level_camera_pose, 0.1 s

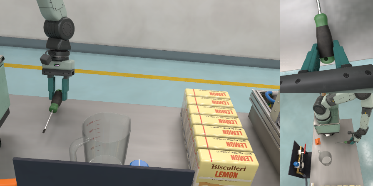R -223 573 867, 1 94 -33, -100 3 4, 33. Camera 617, 5 53 85, 100 -9 0
R444643467501594467400503504033

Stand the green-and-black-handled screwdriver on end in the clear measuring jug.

R448637465506595469402511515000
